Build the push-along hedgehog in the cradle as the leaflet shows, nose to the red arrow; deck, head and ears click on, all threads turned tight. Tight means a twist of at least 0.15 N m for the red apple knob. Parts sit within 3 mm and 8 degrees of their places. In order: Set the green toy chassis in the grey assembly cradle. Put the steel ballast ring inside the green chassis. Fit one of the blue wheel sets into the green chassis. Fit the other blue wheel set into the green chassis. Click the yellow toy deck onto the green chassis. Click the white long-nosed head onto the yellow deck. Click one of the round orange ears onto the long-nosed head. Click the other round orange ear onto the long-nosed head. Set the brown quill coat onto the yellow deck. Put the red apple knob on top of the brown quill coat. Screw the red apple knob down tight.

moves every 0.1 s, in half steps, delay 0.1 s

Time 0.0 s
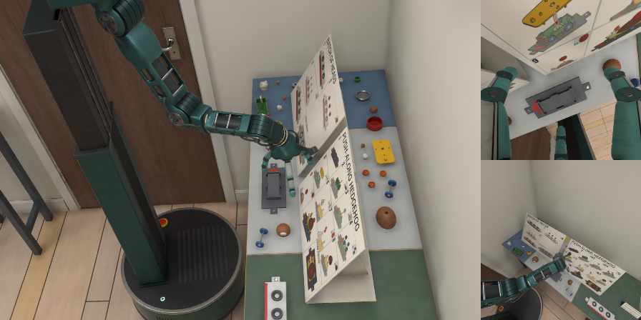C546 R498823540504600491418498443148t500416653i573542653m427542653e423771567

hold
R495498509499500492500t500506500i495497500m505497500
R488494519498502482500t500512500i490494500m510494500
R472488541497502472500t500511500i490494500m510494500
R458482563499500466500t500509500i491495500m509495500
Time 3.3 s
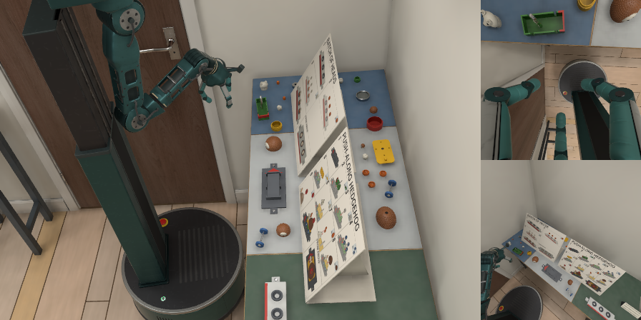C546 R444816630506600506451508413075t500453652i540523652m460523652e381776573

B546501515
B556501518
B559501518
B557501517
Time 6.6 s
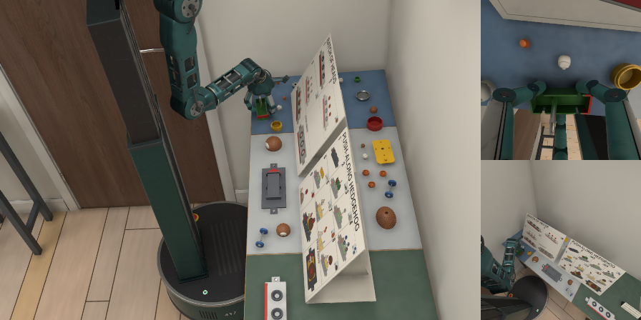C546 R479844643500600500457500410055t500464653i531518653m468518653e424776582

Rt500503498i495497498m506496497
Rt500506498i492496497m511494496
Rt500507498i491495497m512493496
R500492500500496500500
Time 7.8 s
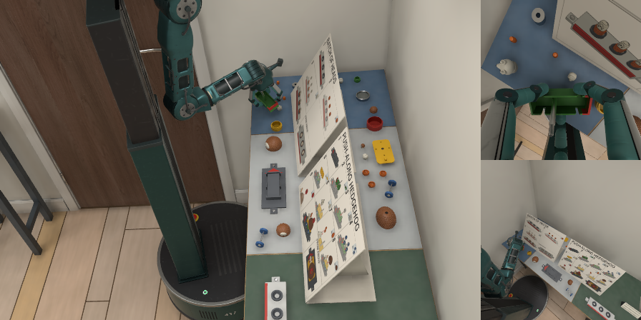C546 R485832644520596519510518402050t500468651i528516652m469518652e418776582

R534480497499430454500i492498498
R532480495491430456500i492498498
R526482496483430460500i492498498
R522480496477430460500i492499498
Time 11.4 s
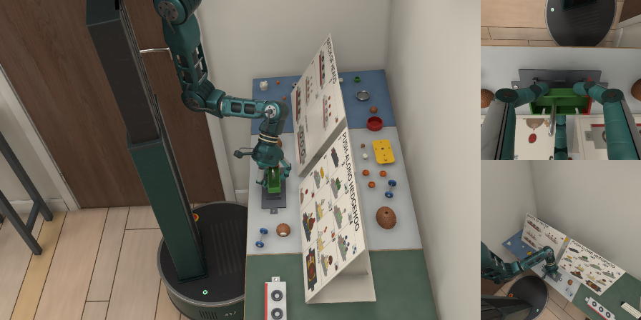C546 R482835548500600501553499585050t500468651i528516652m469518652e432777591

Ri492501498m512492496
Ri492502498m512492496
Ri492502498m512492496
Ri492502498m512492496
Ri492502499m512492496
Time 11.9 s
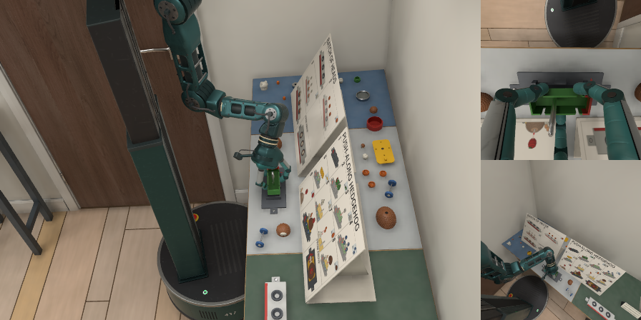C546 R482837548500600500553500585050t500468651i528516651m469518652e432777591

Ri492502499m512492496
Ri492502499m512492496
Ri492501498
Ri492501498
Ri492501498
Ri492502498
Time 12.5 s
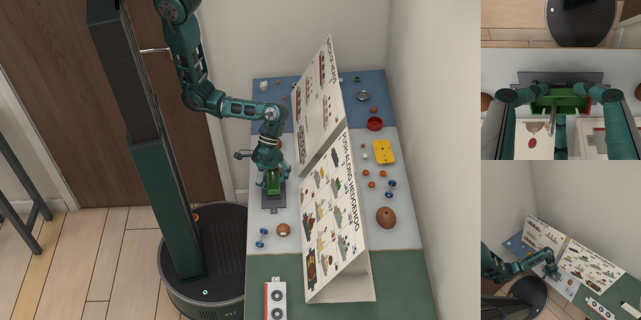C546 R482837548500600500553500585050t500468651i528516652m469518652e432777591

Ri492502498
R498502500i492502498
R498508500498502498500i492502498
R496512502498504496500i492502498
R498512502i492502499m512492496
R498510500i492502499m512492496
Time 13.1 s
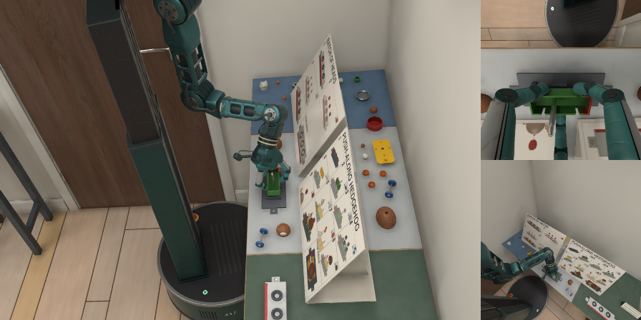C546 R482838548501600499554500584050t500468651i528516651m469518652e431777592

R500510500i492502499m512492496
R500508500i492501498m513492495
Ri492501498
Ri492502498m512492496
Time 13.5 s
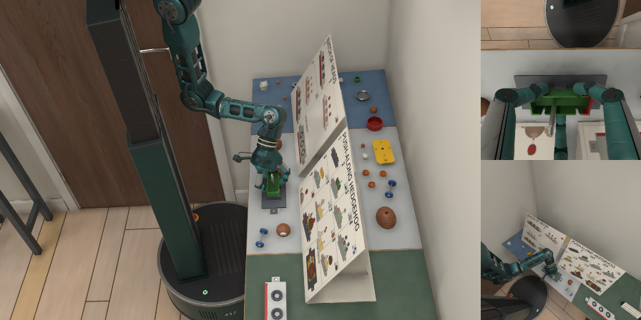C546 R482840548502600499554500584050t500468651i528516651m469518652e431777592

Ri492502498m512492496
Ri492502499m512492496
Ri492502499m512492496
Ri492502499m512492496
Ri492501498m512492496
Ri492501498m512492496
Ri492501499m512492496
Ri492502499m512492496
Rt500501500i496501500m506496499
Rt500501500i500500499m501500500
Rt500499500i501500500m499500500
Rt500498500i502501500m499501500
Rt500497500i502501500m499501500
Rt500497500i503502500m498501500
Rt500493501i507504501m495503500
Rt500493501i507504501m495503500
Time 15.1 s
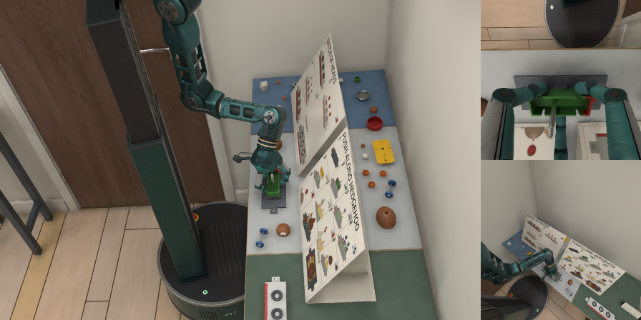C546 R482840548502600499554500584057t500465652i531518651m466520652e431777592

Ri505503501m497502500
Rm501500500
Rt500499500
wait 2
R500480500
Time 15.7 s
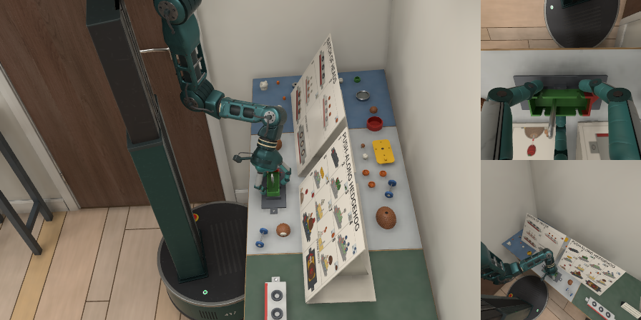C546 R482840548502600499554500584068t500458652i537521652m463521652e431777592

R500458500
R500434500
R500422500
R502424500498504496500
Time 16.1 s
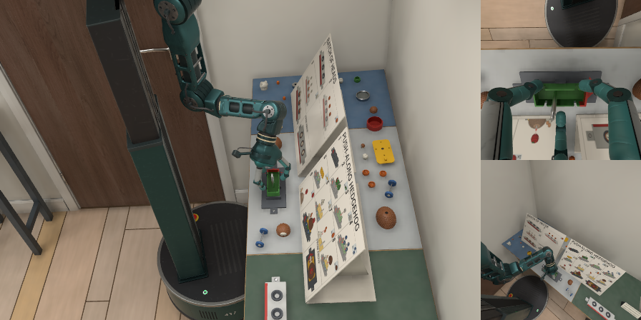C546 R482833548502600499554500584067t500458652i537521652m464521652e430777592

R508440498496510492500
R528458488492520484500
R554470479488528478500
R574478479486528472500
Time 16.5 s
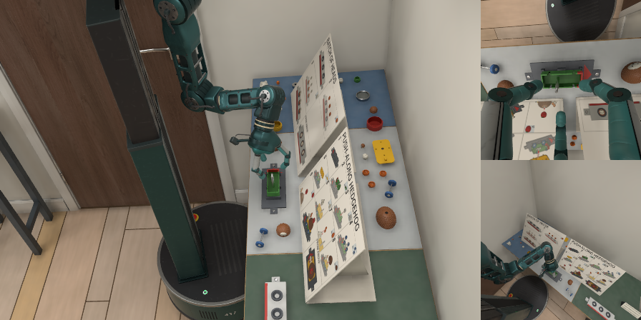C546 R484820547508600496560499580067t500458652i537521652m464521652e432777591

R582482487485524466500
R570484507489522464500
R553486533495522462500
R543484565503526454500
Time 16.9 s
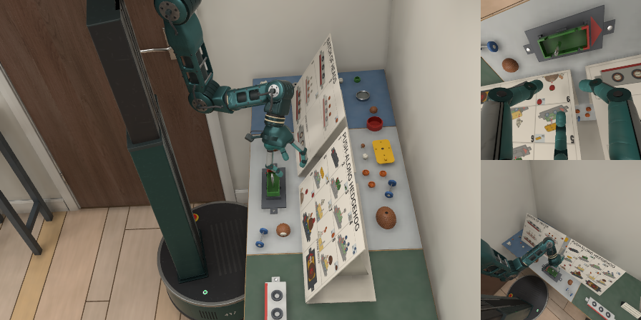C546 R500815545528595483573491568067t500458652i537521652m464521652e437777589

R543482591513528448500
R542482609529532450500
R540482617543532453500
R532484620557532461500
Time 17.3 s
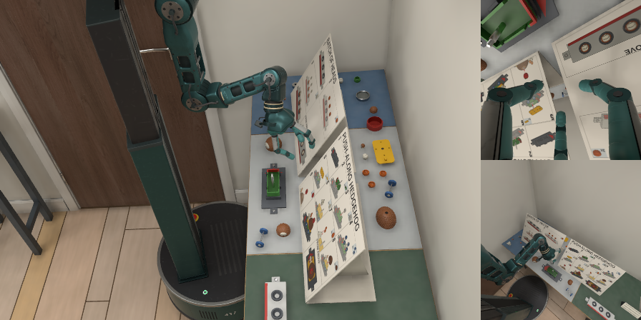C546 R510812562554582482577460550067t500458652i537521652m464521652e430777591

R524488618566532471500
R514492612570532483500
R506498608570530495500
R496508608566526507500
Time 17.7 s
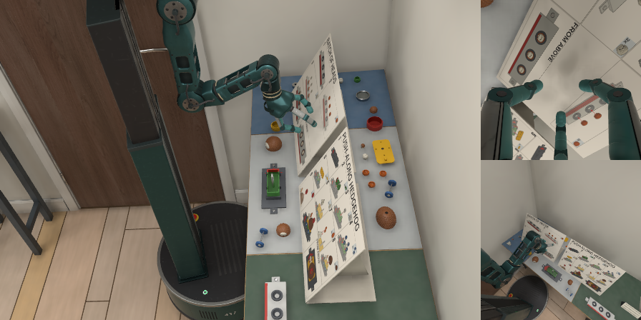C546 R515809586569573499573432508068t500458652i537521652m464521652e426777591

R488516612562522519500
R480524614556522529500
R472530616551524537500
R462534617545530543500
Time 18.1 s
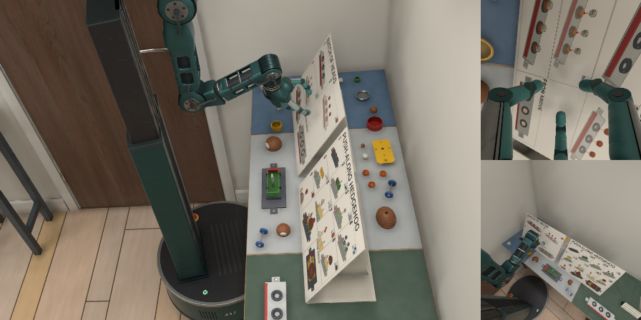C546 R513812610562576518577446466068t500458652i537521652m464521652e427777590

R456534613543538545500
R456530599537544543500
R461526585531544538500
R479524578524542532500
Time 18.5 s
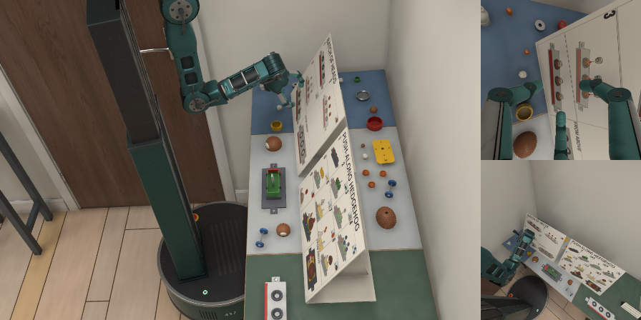C546 R504819632543586527574483435068t500458652i537521652m464521652e429777590

R499522580522542530500
R513520590520544528500
R520520598518548528500
R517520594516546526500
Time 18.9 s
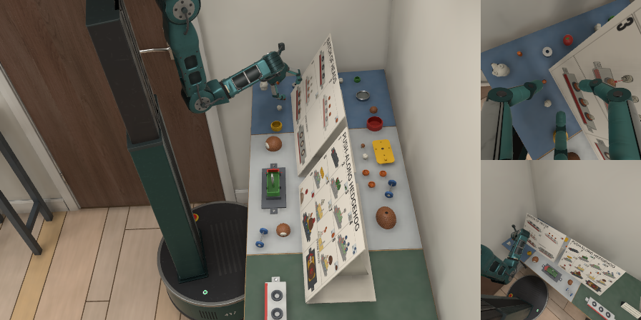C546 R502824649533590529552509415068t500458652i537521652m464521652e432777590

R513516582512542522500
R509510558508536518500
R507506536504530514500
R504502516502518508500
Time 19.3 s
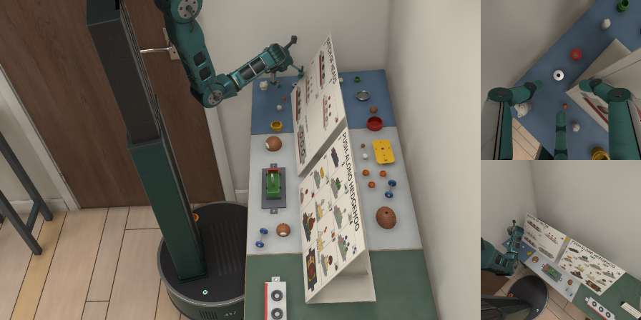C546 R504827666525593527521522405068t500458652i537521652m464521652e439777595

hold
hold
hold
hold
hold
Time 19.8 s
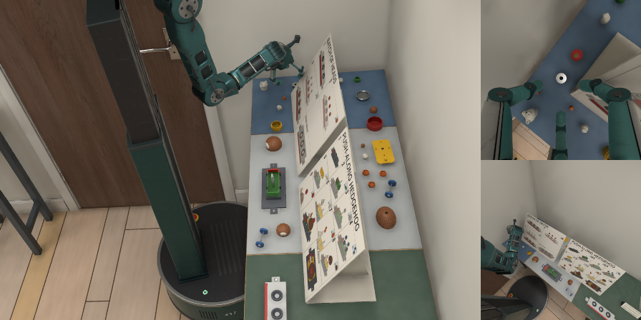C546 R504827668524594526513523404067t500458652i537521652m464521652e440777596

hold
R502502502496490498500t500506500i495497500m505497500
R502502502490478494500t500511500i491495500m509495500
R506504504488470494500t500502500i497498500m503498500
R508504506486468494500t500506498i492496498m508496498
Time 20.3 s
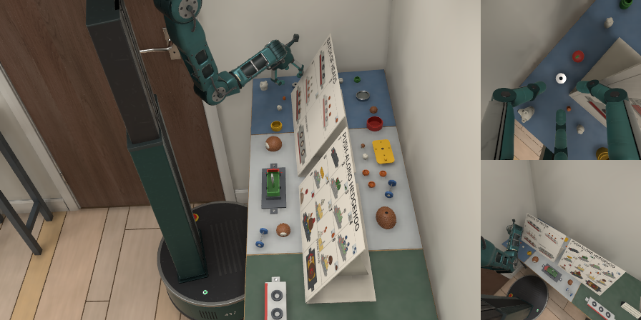C546 R505828668524594524523518404054t500465652i531518652m469518652e442777597

R510508506482468498500t500509497i488493496m512493496
R514512506480468502500t500504500i497498500m503498500
R520518508480476510500t500497502i502501502m497501502
R524522508480488516500t500500501i500500501m500500501
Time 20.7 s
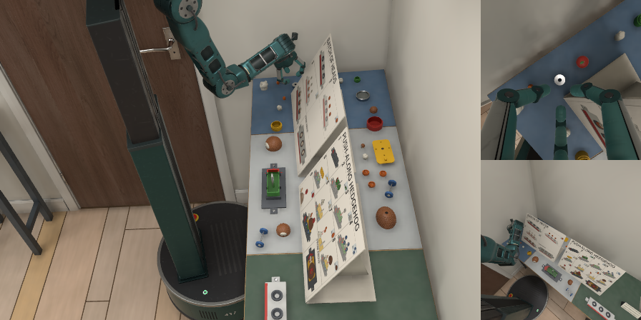C546 R507830669520596517544507411040t500471651i524514651m476514651e449775603

R522524510484508520500t500500501i501501501m499501501
R518524510488524520500t500503499i497498499m503498499
R512522508490534516500t500500501i501501501m499501501
R510520508492536512500
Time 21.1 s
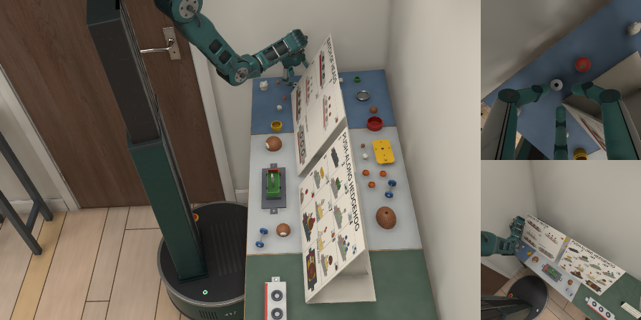C546 R511835671507600506536503407041t500470652i525514652m475514652e460770611

R508524508494536510500
R510528508494534510500
R506534504496522506500
R504534502498510502500
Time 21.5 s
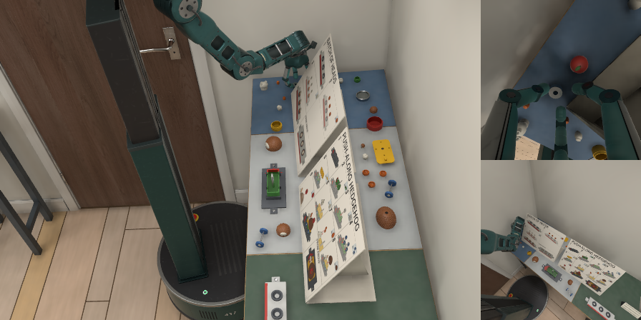C546 R513840672500600500512500401043t500470653i526515653m474515653e464768615

R500524500
hold
hold
hold
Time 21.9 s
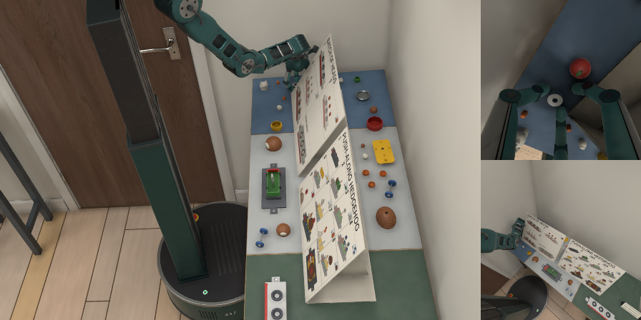C546 R513844672500600500510500401043t500470653i526515653m474515653e465767616

hold
Rt500504500i497498500m503498500
Rt500510500i492496500m507496500
Rt500514500i489494500m511494500
Rt500513500i489494500m511494500
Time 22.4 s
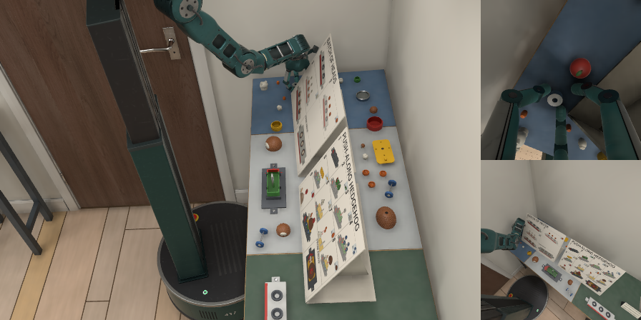C546 R513844672500600500510500401037t500474653i523513653m476514653e465767616

Rt500501499i495497499m500500499
Rt500500498i495497499
Rt500508497i496498498m509495496
hold
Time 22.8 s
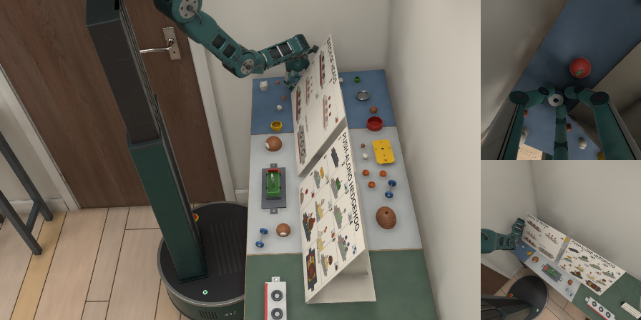C546 R513844672500600500510500401025t500479653i514508652m479512653e465767616

R500496500
R500482498
R500460500
R500436500
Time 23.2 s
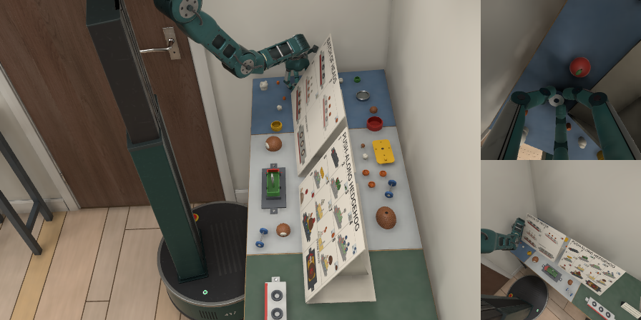C546 R513843672499600500510500401020t500482654i511506651m479512654e465767616

R500420500
R500410500
R500406500
R500408500
